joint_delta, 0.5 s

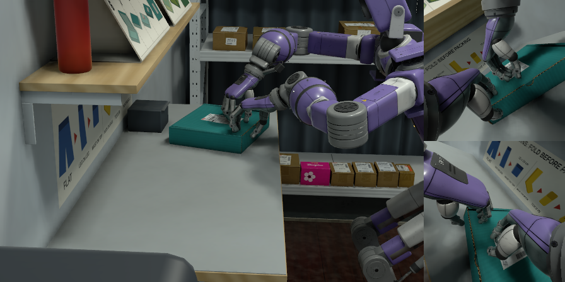R joints 126 30 -88 103 -112 67 -132, 557 8 67, -6 1 -100, 86 50 -5, 17, tips 15 29 124, 21 62 125, 4 60 124, -13 65 121. L joints 109 52 -79 130 30 -67 67, 540 85 58, 31 -9 -95, -90 30 -33, 33, tips 15 -23 124, 21 -71 125, 4 -72 125, -13 -72 122. Torso joints 279. Base. Camera 514 1906 655, 6 -94 -33, -100 -7 1

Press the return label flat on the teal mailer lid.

R492484500442514483456508t500500500i500505502m500511504r500500500 L495497496487506509494503t500500500i500500500m500494503 B500500500
